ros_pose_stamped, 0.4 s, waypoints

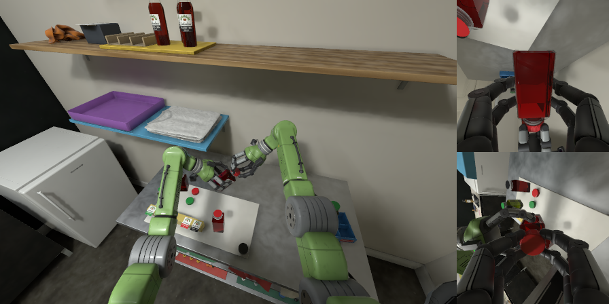R 628 -60 290, -4 67 -74, 5 -74 -67, 22, tips 18 -19 145, 18 19 145, -18 19 145, -18 -18 146. L 625 -12 243, 15 -72 -68, 99 11 10, 46, tips 18 31 146, 18 -31 145, -18 -30 145, -18 32 147. Base. Camera 129 -11 826, 76 -2 -65, -3 -100 -1
right_pose: {position: {x: 0.6279, y: -0.0597, z: 0.2901}, orientation: {x: -0.933, y: -0.031, z: 0.010, w: 0.359}}
right_gripper: {position: 0.0217}
right_thumb: {thumb_x: 0.0181, thumb_y: -0.0191, thumb_z: 0.1455}
right_index: {index_x: 0.0184, index_y: 0.0186, index_z: 0.1453}
right_middle: {middle_x: -0.0184, middle_y: 0.0185, middle_z: 0.1453}
right_ring: {ring_x: -0.0184, ring_y: -0.0179, ring_z: 0.1460}
left_pose: {position: {x: 0.6253, y: -0.0118, z: 0.2431}, orientation: {x: 0.626, y: 0.668, z: -0.233, w: 0.328}}
left_gripper: {position: 0.0458}
left_thumb: {thumb_x: 0.0180, thumb_y: 0.0310, thumb_z: 0.1462}
left_index: {index_x: 0.0184, index_y: -0.0308, index_z: 0.1454}
left_middle: {middle_x: -0.0184, middle_y: -0.0301, middle_z: 0.1451}
left_ring: {ring_x: -0.0184, ring_y: 0.0318, ring_z: 0.1466}
base: {forward: 0.0000, left: 0.0000, turn_left: 0.000}

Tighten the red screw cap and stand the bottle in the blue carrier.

right_pose: {position: {x: 0.6261, y: -0.0556, z: 0.2901}, orientation: {x: -0.934, y: -0.022, z: 0.014, w: 0.358}}
right_gripper: {position: 0.0064}
right_thumb: {thumb_x: 0.0167, thumb_y: 0.0003, thumb_z: 0.1372}
right_index: {index_x: 0.0214, index_y: -0.0094, index_z: 0.1313}
right_middle: {middle_x: -0.0154, middle_y: -0.0095, middle_z: 0.1313}
right_ring: {ring_x: -0.0154, ring_y: 0.0111, ring_z: 0.1310}
left_pose: {position: {x: 0.6234, y: -0.0077, z: 0.2451}, orientation: {x: 0.622, y: 0.670, z: -0.226, w: 0.336}}
left_gripper: {position: 0.0310}
left_thumb: {thumb_x: 0.0181, thumb_y: 0.0076, thumb_z: 0.1381}
left_index: {index_x: 0.0184, index_y: 0.0002, index_z: 0.1354}
left_middle: {middle_x: -0.0184, middle_y: -0.0001, middle_z: 0.1345}
left_ring: {ring_x: -0.0184, ring_y: -0.0016, ring_z: 0.1344}
base: {forward: -0.0019, left: 0.0019, turn_left: 0.001}
